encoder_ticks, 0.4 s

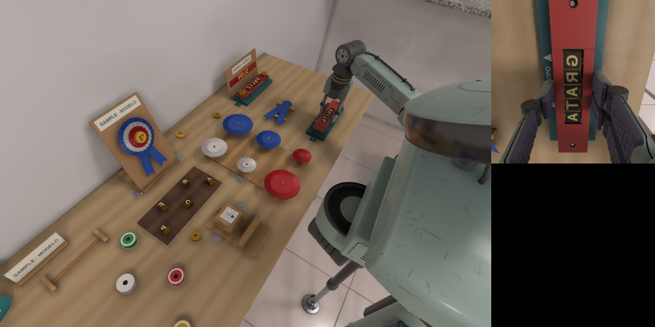R joints 115 101 -81 88 101 -99 -113, 418 -516 907, 0 0 -100, -100 3 0, 41. Torso joints 599. Base. Camera 293 351 1586, 30 -55 -78, -85 -52 4
3351,3197,1121,3049,3194,922,762,41,599,0,0,2048

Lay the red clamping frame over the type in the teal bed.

3352,3189,1116,3053,3187,927,764,35,599,0,0,2048
